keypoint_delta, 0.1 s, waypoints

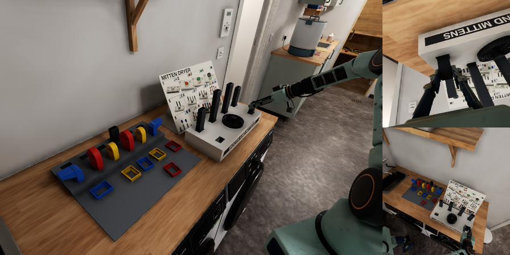R 382 477 920, -59 66 47, -62 1 -79, 33. Base. Camera 604, 5 58 81, 100 -9 0

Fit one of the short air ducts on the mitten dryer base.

R500500501508502508492502488 B500501500
